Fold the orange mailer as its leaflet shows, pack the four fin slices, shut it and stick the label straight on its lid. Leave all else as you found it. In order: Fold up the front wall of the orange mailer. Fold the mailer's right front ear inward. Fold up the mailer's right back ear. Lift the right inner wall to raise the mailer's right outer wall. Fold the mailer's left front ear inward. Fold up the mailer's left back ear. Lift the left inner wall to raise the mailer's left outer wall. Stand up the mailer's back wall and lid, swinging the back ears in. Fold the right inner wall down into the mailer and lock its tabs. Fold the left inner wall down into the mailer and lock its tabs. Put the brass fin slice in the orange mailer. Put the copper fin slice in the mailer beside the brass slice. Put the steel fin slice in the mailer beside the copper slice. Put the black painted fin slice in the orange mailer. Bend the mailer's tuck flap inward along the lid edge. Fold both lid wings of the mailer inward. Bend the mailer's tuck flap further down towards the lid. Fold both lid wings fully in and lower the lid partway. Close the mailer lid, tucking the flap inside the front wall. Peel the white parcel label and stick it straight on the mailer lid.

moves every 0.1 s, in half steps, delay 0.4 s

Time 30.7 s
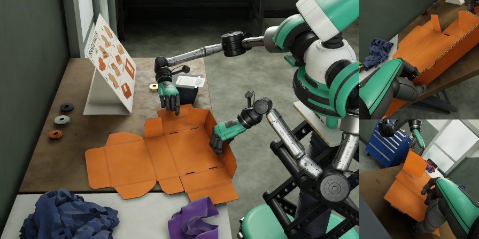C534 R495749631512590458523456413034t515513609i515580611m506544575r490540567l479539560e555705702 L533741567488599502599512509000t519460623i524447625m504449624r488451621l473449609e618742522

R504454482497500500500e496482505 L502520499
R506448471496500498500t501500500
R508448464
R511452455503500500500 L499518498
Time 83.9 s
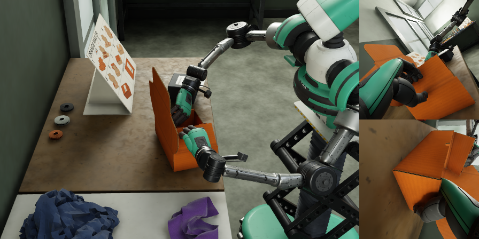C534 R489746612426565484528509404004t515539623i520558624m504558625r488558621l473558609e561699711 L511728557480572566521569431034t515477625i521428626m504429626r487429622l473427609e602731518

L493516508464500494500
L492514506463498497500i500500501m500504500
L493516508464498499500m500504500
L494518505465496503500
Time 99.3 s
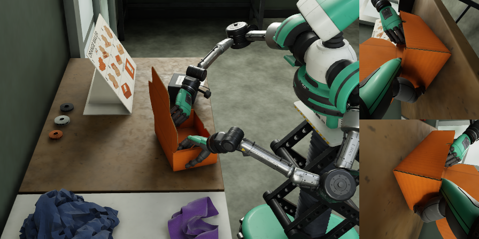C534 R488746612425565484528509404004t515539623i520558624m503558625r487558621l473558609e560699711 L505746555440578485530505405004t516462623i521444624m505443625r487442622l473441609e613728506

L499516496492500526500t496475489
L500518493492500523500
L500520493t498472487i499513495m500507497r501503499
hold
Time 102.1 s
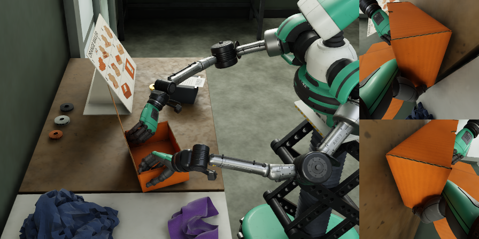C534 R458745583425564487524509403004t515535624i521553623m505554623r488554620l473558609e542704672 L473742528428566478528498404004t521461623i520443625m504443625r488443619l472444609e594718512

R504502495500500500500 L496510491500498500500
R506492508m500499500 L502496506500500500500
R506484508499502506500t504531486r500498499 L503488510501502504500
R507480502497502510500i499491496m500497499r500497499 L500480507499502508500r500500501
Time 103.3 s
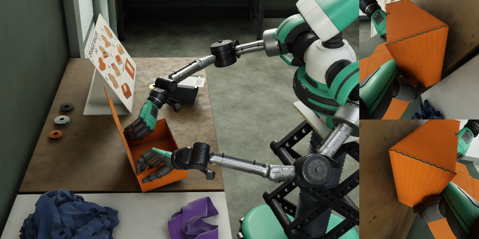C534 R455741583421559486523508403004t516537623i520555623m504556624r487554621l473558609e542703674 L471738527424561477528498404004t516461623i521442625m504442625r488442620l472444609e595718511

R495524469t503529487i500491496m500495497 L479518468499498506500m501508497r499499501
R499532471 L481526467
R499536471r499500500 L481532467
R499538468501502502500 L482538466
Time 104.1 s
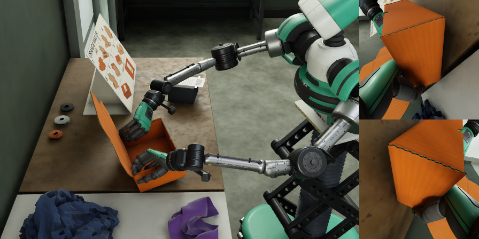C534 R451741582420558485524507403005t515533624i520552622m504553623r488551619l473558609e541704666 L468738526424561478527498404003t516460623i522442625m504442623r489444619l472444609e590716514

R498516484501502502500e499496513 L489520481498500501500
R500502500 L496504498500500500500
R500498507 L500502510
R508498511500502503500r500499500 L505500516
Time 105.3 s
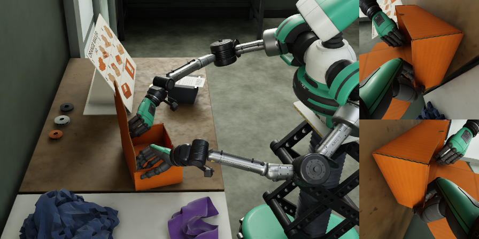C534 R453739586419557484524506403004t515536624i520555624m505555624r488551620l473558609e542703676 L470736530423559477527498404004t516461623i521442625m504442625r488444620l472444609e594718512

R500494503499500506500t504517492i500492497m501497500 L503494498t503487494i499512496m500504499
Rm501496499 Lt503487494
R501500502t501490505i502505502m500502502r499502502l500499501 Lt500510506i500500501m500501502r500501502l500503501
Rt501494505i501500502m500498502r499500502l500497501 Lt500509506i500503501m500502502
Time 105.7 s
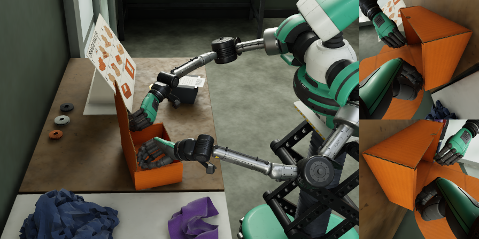C534 R455733586415550482524506403000t514548620i520551622m504551622r488551620l473558609e543702680 L471731532418552476526498404000t516448618i521446623m504448623r488444620l472444609e596719511

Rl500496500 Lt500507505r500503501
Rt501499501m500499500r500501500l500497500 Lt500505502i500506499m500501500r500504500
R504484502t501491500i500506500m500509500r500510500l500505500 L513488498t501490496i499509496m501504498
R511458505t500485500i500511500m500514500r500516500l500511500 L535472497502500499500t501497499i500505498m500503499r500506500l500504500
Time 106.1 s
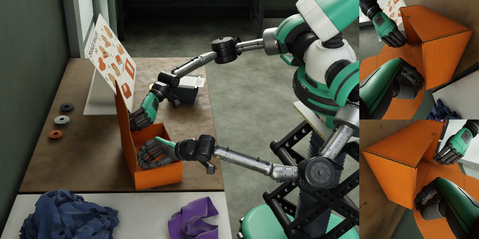C534 R455733586414548482524506403000t514545622i521555625m504553624r488552621l473557609e543702681 L471730531417551476527498404000t515451621i521443626m504448625r488445621l472446609e597720510

R520444530495512494500t500481500i500514500m500516500r500519500l500519500 L551456488507494485500m500501499r500501500l500501500
R528452566488528484500t500481500i500518500m500516500r500518500 L556446479514486468500i500504499l500499499
R531470596481540477500t500482500i500519500m500516500r501511500l500516500 L555440470521478455500
R527488609477546472500t500485500i500517500m500515500r500513500l500514500 L552446467527474448500
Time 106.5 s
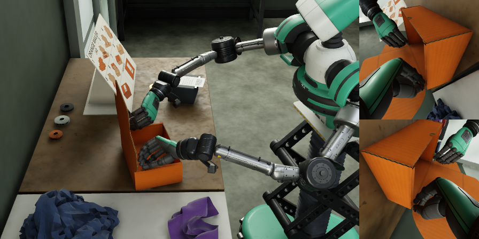C534 R455730586414548482524506403004t515538624i521557626m504557625r487557622l473557609e543702681 L473728531417551476527498404000t515455623i521446626m504450625r488449622l472447610e598720509

R523498612476550471500m500511500r500510500 L554450463530468453500t500498499i499503499
R518500613475552469500 L560454461533460461500
R514500614476552468500m500503500l500503500 L568464460533452471500
R509498615476552468500 L572470462533446484500i500503499
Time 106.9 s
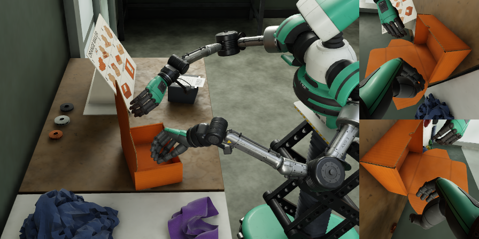C534 R462722602418557494503494400049t515514625i521579626m504578625r488577622l473579610e547700693 L485718526435571474538501407000t515455624i522446626m504450625r488449622l472447609e600715503

R507500614478552469500l500502500 L574476466531442492500
R504500614478554469500 L574478468531440495500t500498499
R503500612476552468500 L574480468530440493500
R502500615475552469500l500501500 L572482467530440493500
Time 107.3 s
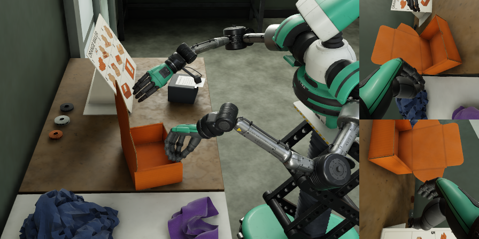C534 R466722626434574510464481409064t515508625i521586626m504586625r487586622l473588610e557700707 L499711518463590478565508424000t515456624i521446626m504450625r488449622l472447609e601708498

R502500615476552471500 L572482467530442493500
R502500615478552469500e527466527 L572482467528444494500
R501502616478550467500 L563484471525452497500
R501502616476550463500 L548488477518462497500
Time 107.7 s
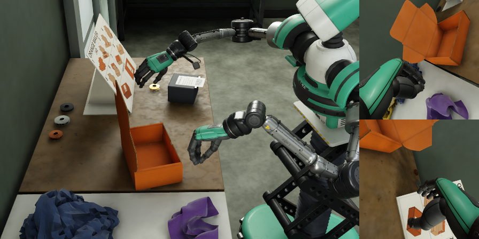C534 R469723650458589516429478433064t515507625i521586626m504586625r487586622l473588609e565696716 L516706511475596486591518461000t515456623i521446626m504450625r488449622l472447609e615710492

R502520608476546463500 L528492487510476497500
R501540596481540467500 L511496495506490498500
R500556564489528481500 L502500499502498499500
R500558527497516500500
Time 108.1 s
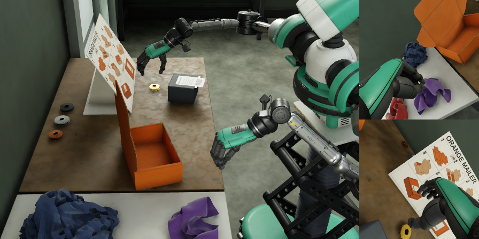C534 R470723675485598511406489468064t515507625i521586626m504586625r487586622l473589609e571689722 L530703504481598497598519501000t515456623i521446626m504450625r488449622l472447609e629708487

R504542505503506508500 L500500500
R503518500
hold
hold
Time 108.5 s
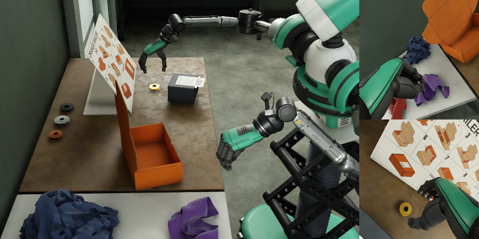C534 R472732691504600499400504494064t515507625i521586626m504586625r487586622l473589609e573689723 L532702503482598499598518509000t515456623i521446626m504450625r488449622l472447609e632708487

hold
hold
hold
L503498500
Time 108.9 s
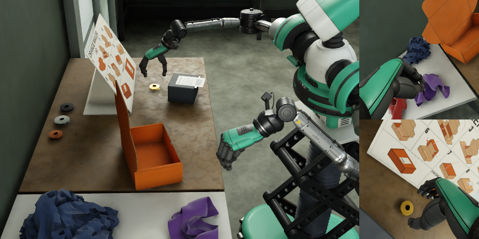C534 R472736692501600501400501496064t515507625i521586626m504586625r487586622l473589609e574689724 L532702503483598498598518509000t515456623i521446626m504450625r488449622l472447609e632708487

hold
L503498500
hold
hold
R500518497
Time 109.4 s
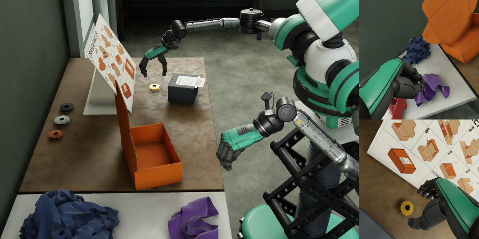C534 R472736691501600501400501496064t515507625i521586626m504586625r487586622l473589609e574689724 L532702503483598498598518509000t515456623i521446626m504450625r488449622l472447609e632708487

R500536497
R499546498
R497542500
R499536498
R500530500
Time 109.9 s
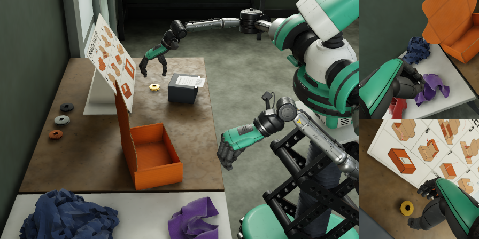C534 R472737691501600501400501496064t515507625i521586626m504586625r487586622l473589609e574689724 L533702503483598498598518509000t515456623i521446626m504450625r488449622l472447609e632707487

R500528500
R500526500
R500516500
hold
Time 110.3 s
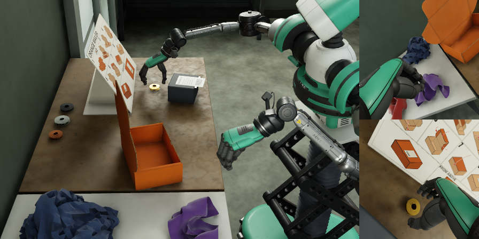C534 R471746691501600501400501495064t515507625i521586626m504586625r487586622l473589609e574691723 L533702503483598498598517509000t515456623i521446626m504450625r488449622l472447609e632707487

hold
R501500502t500505500i500496500m500494500r500494500l500495500
Rt500511500i500490500m500489500r500489500l500490500
Rt500511500i500489500m500488500r500488500l500489500
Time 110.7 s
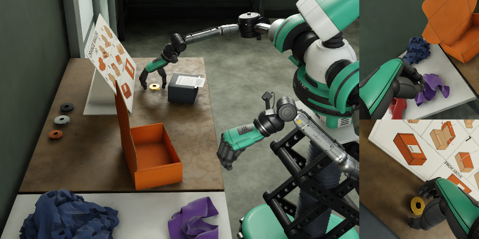C534 R471751691501600501400501495064t515507625i521586626m504586625r487586622l473589609e574692723 L533702503483598498598518509000t515456623i521446626m504450625r488449622l472447609e632707487

R502500499t500511500i500489500m500488500r500488500l500490500
Rt500510500i500487500m500489500r500489500l500489500
R500500500t500499500i500498500m500500499r500496500l500494500
Rt500507498i500498499m500499499
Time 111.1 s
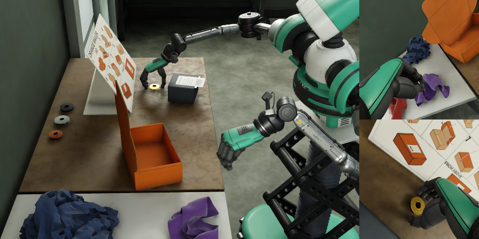C534 R471751691501600501400501495050t515515625i521581626m504578625r487578622l473581609e574692723 L533702503483598498598517509000t515456623i521446626m504450625r488449622l472447609e632707487

R500498500t501517496i500495498m500498498
R500484500t501519496i500493498m500496499
R500466500t501512498i500493499
R500446500t501513497i499490498m500492498r500497500l500498500
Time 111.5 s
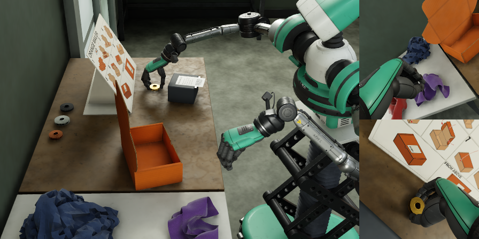C534 R472751691501600501400501495040t515518625i521573626m504572625r487568622l473570609e574692723 L533702503483598498598517509000t515456623i521446626m504450625r488449622l472447609e632707487

R500430500
R500414500
R500410500
R500422500t500516497m501494499
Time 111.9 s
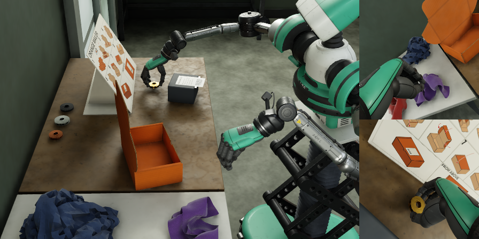C534 R472747691501600501400501496038t515521624i521574626m504574625r487569622l473570609e574692723 L532702503483598498598517509000t515456623i521446626m504450625r488449622l472447609e632707487

R502444499t500518496i500490498m501493498
R500470500500498500500t500520495i500489498
Rt501521495i500488498m501492498
hold
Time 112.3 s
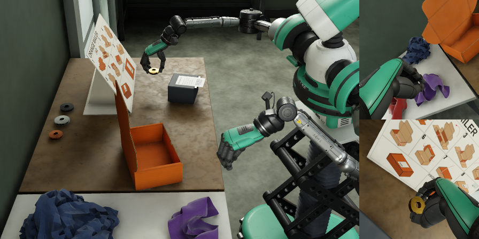C534 R471729691501600501400501496037t516521624i521573625m503572625r487566622l473569609e574689723 L533702503483598498598517509000t515456623i521446626m504450625r488449622l472447609e632707487

hold
R515498477500502500500
R532496452499504498500
R546492427500504493500
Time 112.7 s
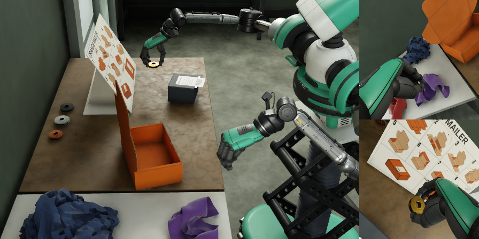C534 R471724691501600501400501495037t515521624i521573625m504573625r487566622l473569609e573688723 L533702503483598498598517509000t515456623i521446626m504450625r488449622l472447609e632707487

R553490409499504488500e482502489
R558490400501506494500
R563490397502508503500
R565490396501508504500
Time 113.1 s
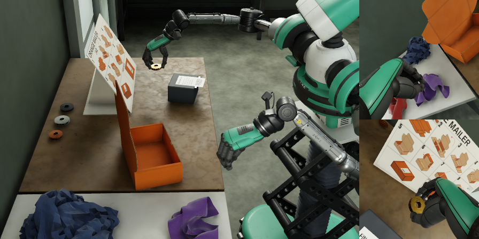C534 R475723684502600500400502497037t515521624i522573626m504573626r487566622l473569609e574687723 L533702503483598498598517509000t515456623i521446626m504450625r488449622l472447609e632707487

R563490397499508498500
R562490398499508496500
R562492398499508496500
R562492398499506496500
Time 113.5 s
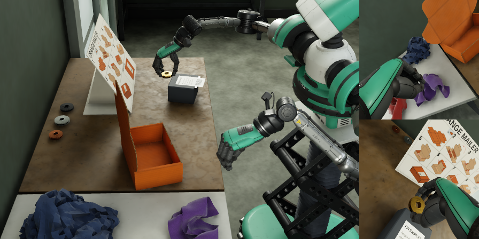C534 R488722663504600501400503501037t515521624i522573626m504573626r487566622l473569609e571688722 L532702503483598498598517509000t515456623i521446626m504450625r488449622l472447609e632708487

R562490398500506497500
R561490401500506497500e443516423
R559492405500506497500e447496425
R548492423500504497500e458478439
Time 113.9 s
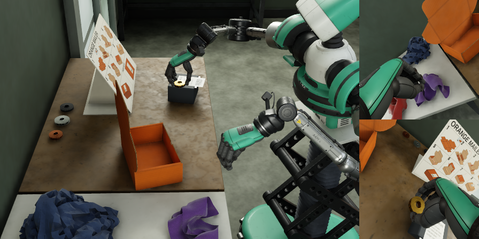C534 R501720641505600500400505508037t515521624i522573626m504573626r487566622l473569609e562694714 L532702503483598498598517509000t515456623i521446626m504450625r488449622l472447609e632708487

R534494445500504497500e471476457
R517496473e485486479
hold
Rt501517497i499490498
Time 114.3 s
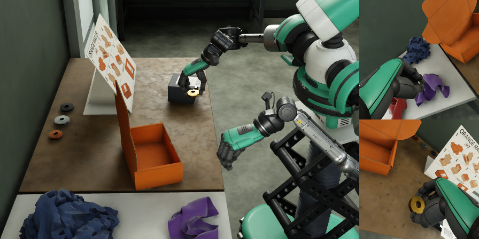C534 R513718620507600500401507512037t515521624i522573626m504573626r487566622l473569609e550697698 L533702503483598498598517509000t515456623i521446626m504450625r488449622l472447609e632708487

Rt501513498i499491499m500493498
hold
Rt501514497i499492498
B502499504
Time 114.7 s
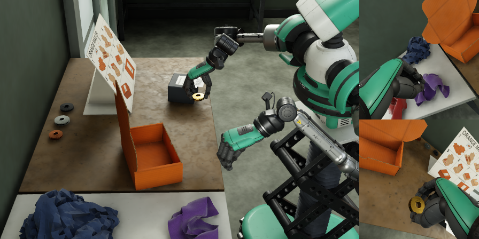C534 R516717615508600500401508514037t515521624i522573626m504573626r487566622l473569609e545694692 L533702503483598498598517509000t515456623i521446626m504450625r488449622l472447609e632708487

B507497515
B515494531
B524492546
B530490558
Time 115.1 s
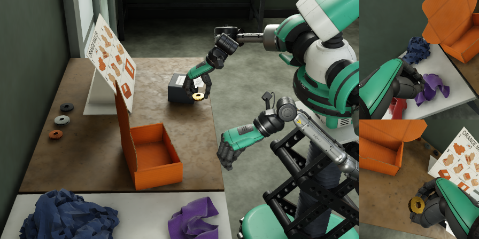C534 R516717615508600500401508513037t515520624i521573626m504572625r487566622l473569609e545694692 L533702503483598498598518509000t515456623i521446626m504450625r488449622l472447609e632708487

B534489566
B536489571
B536489571
B534489567
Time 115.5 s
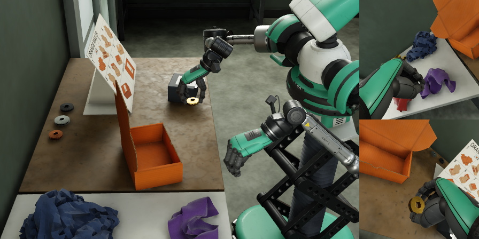C534 R509717603507600500400507503037t515520624i521573625m504572625r487566622l473569609e533694685 L537702494483598497597518519000t515456623i521446626m504450625r488449622l472447609e636708487

B530490559
B524492548
B516494533
R507496502498500501500 B508497517
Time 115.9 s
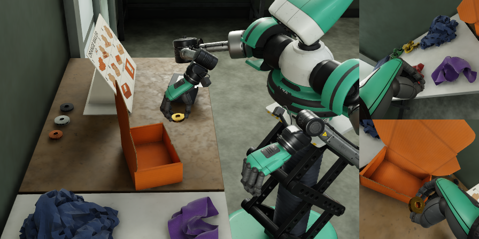C534 R496717577508600502402508483037t515521624i521573625m504572625r487566622l473569609e505694663 L546702476484598493591517538000t515456623i521446626m504450625r488449622l472447609e645708489

hold
hold
hold
hold
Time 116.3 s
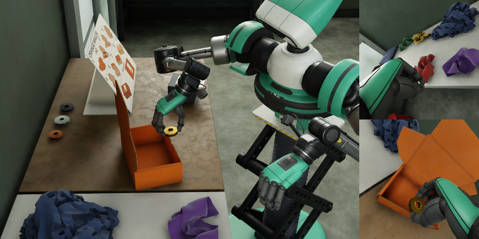C534 R492718560507600503405508471037t515521624i521573625m504572625r487566622l473569609e487694643 L554703465485599492585517550000t515456623i521446626m504450625r488449622l472447609e651708492

hold
Rt499514497m501493498
hold
hold
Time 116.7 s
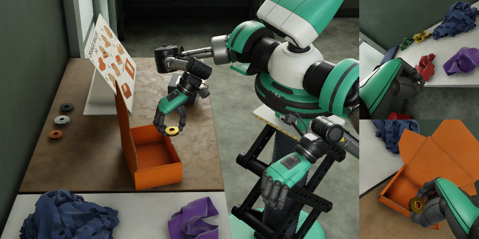C534 R493717560507600503405507470037t515521624i521573625m504572625r487566622l473569609e487694642 L555702466485598491585518550000t515456623i521446626m504450625r488449622l472447609e652707492

hold
R500498500 L500498500
R500496500e495510494 L500496500e492510493
Re492518489 Le488518487
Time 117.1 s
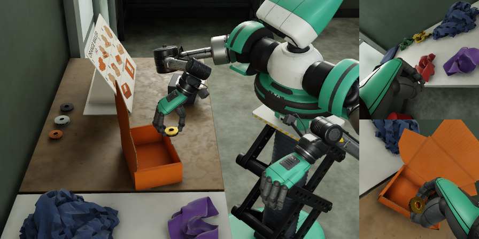C534 R492717560507600503405507470038t515520624i521573625m504572625r487566622l473569609e486694642 L555702466485598491585517550000t515456623i521446626m504450625r488449622l472447609e652708492

Re488526484 Le484524485
R500496500e487518485 Le483524483
Re485508489 Le479526481
Re482498493 Le479528481
Re485494496 Le479526481
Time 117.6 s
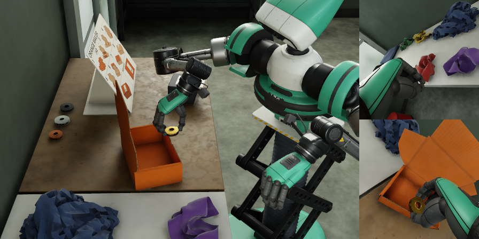C534 R493717560507600503405507470038t514520624i521573625m504572625r487566622l473569609e486696641 L555702466485598491585517550000t515456623i521446626m504450625r488449622l472447609e650709491

Rt501515497e488496497 L500498500e480524483
R500498500e490498497 Le482520486
R500500500e493500498 L500500500e487516489
L500500500e492510493
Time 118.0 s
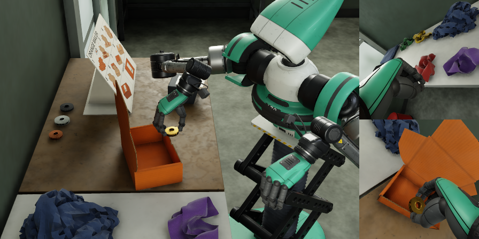C534 R492717560507600503405507470038t514520624i521573625m504572625r487566622l473569609e483698639 L555702465485598491585517550000t515456623i521446626m504450625r488449622l472447609e646715487

hold
hold
hold
hold
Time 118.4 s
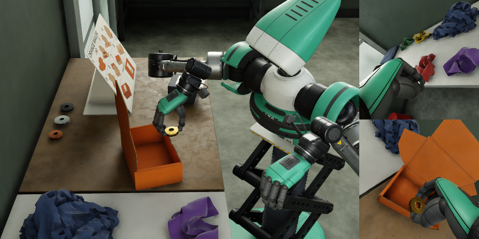C534 R492717560507600503405507470038t515520624i521573625m504572625r487566622l473569609e480698638 L555702465485598491585518550000t515456623i521446626m504450625r488449622l472447609e642719484

hold
R477518492e500490517
R454536484e501482529
R449546485t502516497e501488529
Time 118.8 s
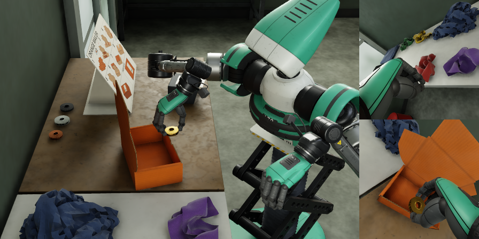C534 R492717560507600503405507470038t515520624i521573625m504572625r487566622l473569609e480698638 L555702465485598491585518550000t515456623i521446626m504450625r488449622l472447609e642719484

R463548490t502518496i499491498m500492497e501504519
R481534494t502520495i499489498m500491497e500508510
Rt501521495
Rt500514497i500492499m501493498 L501500502
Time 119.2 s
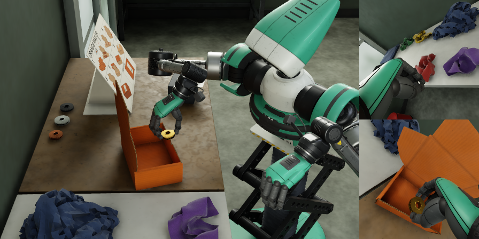C534 R488721558507600503405508470038t515520624i521573625m504572625r487566622l473569609e480696641 L555702465485598491585518550000t515456623i521446626m504450625r488449622l472447609e642719484

hold
R501504502
R500526500
R500550500
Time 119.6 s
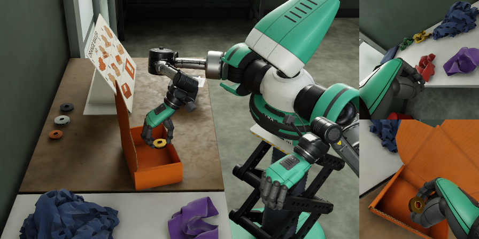C534 R483728557507600503405508470037t516521624i520573625m504572625r487566622l473569609e480697643 L555702465485598491585517550000t515456623i521446626m504450625r488449622l472447609e642720484

R500568500
R500572500
R501562502
R501546502
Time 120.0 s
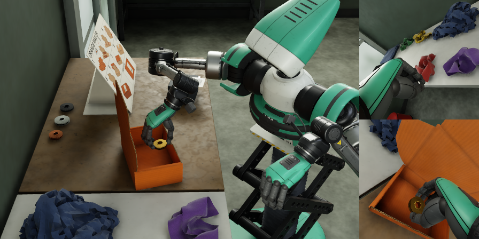C534 R483730557507600503405508470037t516520624i521573626m504572625r487566622l473569609e480698643 L555702466485598491585518550000t515456623i521446626m504450625r488449622l472447609e642719484

R500534500
R500528500
R500516500
hold
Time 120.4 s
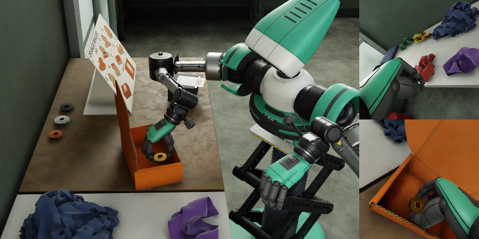C534 R483744557507600503405508470037t516520624i521573626m504572625r487566622l473569609e481703645 L555702466485598491585517550000t515456623i521446626m504450625r488449622l472447609e642720484

hold
Rt499511498i500494499m500495498
Rt500504500i500498500m500498500
Rt500499500i500501500m500501500r500501500l500501500
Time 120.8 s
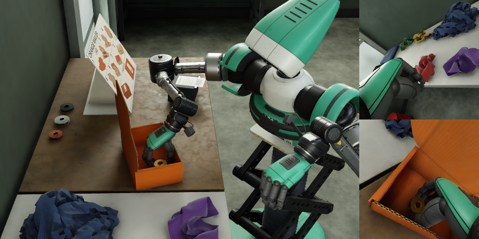C534 R483750557507600503405508470037t516520624i521573626m504572625r487566622l473569609e481706645 L555702466485598491585517550000t515456623i521446626m504450625r488449622l472447609e642720484

Rt500499500i500501500m500501500r500502500l500502500
Rt500499500i500502500m500502500r500503500l500503500
Rt500498500i500502500m500502500r500503500l500503500
Rt500495500i500505500m500505500r500507500l500507500
Rt500489500i500509500m500509500r500512500l500515500
